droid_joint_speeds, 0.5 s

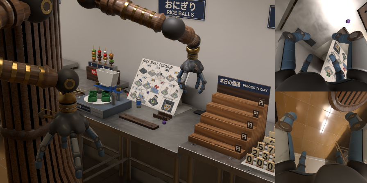R joints 107 84 -126 141 57 -73 2, 302 -443 241, 0 0 -100, 77 64 0, 195, tips 0 -110 179, 109 0 179, 0 109 179, -109 0 179. L joints -9 75 108 94 -72 -74 -24, 550 603 189, 0 -1 -100, -40 -91 1, 104, tips 0 62 178, 62 0 178, 0 -62 178, -61 0 178. Torso joints 517. Base. Camera 858 -1475 883, -28 90 -33, 96 29 1

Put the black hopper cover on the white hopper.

[-0.01, 0.00, 0.00, 0.00, 0.00, 0.00, 0.01, 0.00, 0.000, 0.000, 0.000, 0.000, 0.000, 0.000, 0.000, 0.000, 0.000, 0.000, 0.000, 0.000, 0.09, -0.02, -0.01, -0.18, -0.03, 0.04, 0.25, 0.54, 0.000, -0.020, 0.000, -0.019, 0.000, 0.000, 0.000, 0.019, 0.000, 0.018, 0.000, 0.000, 0.000, 0.001, 0.001, -0.001]
